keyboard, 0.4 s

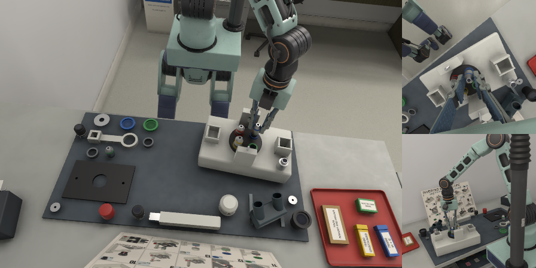R 205 616 456, 0 100 0, 90 0 -44, 23. Base. Camera 767, 4 83 56, 100 -5 0

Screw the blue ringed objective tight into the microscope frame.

> f7 x5
